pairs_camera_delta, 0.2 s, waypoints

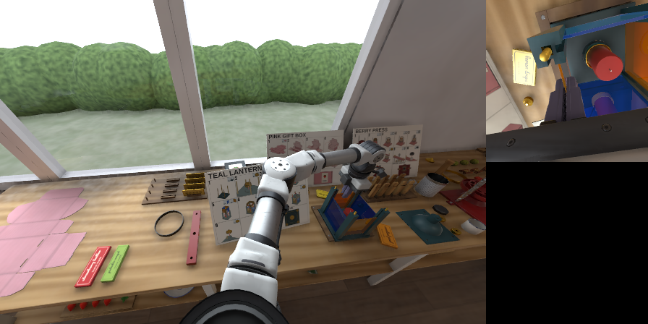R 437 140 698, 0 78 63, 12 62 -77, 2. Base. Head -7 39. Camera 674, 0 -78 -63

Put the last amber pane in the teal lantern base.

position x=+0 y=+5 z=+5 rotation rx=-0.1 ry=-0.1 rz=-0.4 grip=-2 | base forward=+1 left=+0 turn_left=+0.0 | head pan=-0.1 tilt=+0.0
